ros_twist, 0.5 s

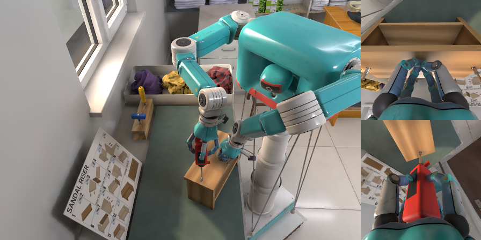R 490 36 354, 23 2 -97, 63 76 17, 35, tips 0 -23 122, 23 0 121, 0 26 122, -26 0 122. L 362 8 193, 14 -32 -94, 38 89 -25, 0, tips 0 3 122, 6 0 122, 0 -4 123, -6 0 123. Base. Camera 870 534 1090, -38 -63 -68, -82 57 -7

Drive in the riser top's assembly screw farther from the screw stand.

right_twist: {linear: {x: 0.000, y: 0.000, z: -0.005}, angular: {x: 0.00, y: 0.00, z: 0.00}}
right_gripper: {position: 0.021}
right_thumb: {thumb_x: 0.000, thumb_y: 0.000, thumb_z: 0.000}
right_index: {index_x: 0.000, index_y: 0.000, index_z: 0.000}
right_middle: {middle_x: 0.000, middle_y: 0.000, middle_z: 0.000}
right_ring: {ring_x: 0.000, ring_y: 0.000, ring_z: 0.000}
left_twist: {linear: {x: 0.000, y: 0.000, z: 0.000}, angular: {x: 0.00, y: 0.00, z: 0.00}}
left_gripper: {position: 0.000}
left_thumb: {thumb_x: 0.000, thumb_y: 0.000, thumb_z: 0.000}
left_index: {index_x: 0.000, index_y: 0.000, index_z: 0.000}
left_middle: {middle_x: 0.000, middle_y: 0.000, middle_z: 0.000}
left_ring: {ring_x: 0.000, ring_y: 0.000, ring_z: 0.000}
cmd_vel: {linear: {x: 0.000, y: 0.000}, angular: {z: 0.000}}
